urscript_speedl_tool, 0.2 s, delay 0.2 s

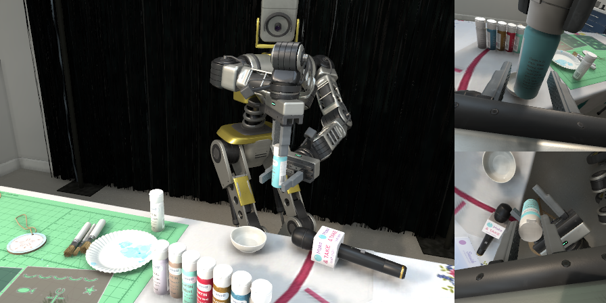R 131 260 760, 0 100 0, -25 0 97, 31. L 125 345 754, -67 17 -72, -74 0 68, 54. Camera 481, 1 34 94, 100 -3 0

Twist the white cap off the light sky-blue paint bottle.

speedl(in_tool([0.000, 0.000, 0.000, 0.00, 0.00, 0.00]), a=5) # right
rq_move(200) # right
speedl(in_tool([0.000, -0.001, -0.004, 0.00, 0.00, 0.00]), a=5) # left
rq_move(167) # left
